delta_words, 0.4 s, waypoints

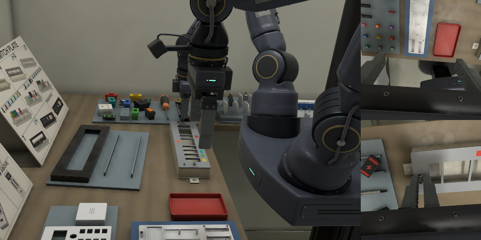R 45 457 1153, 0 100 0, 11 0 -99, 8. L 56 274 629, 0 100 0, -10 0 99, 110. Base. Camera 529, 3 38 92, 100 -7 0

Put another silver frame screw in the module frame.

R left 2 down 4 away 2 tipaway 0 close 8 L left 1 B500500500
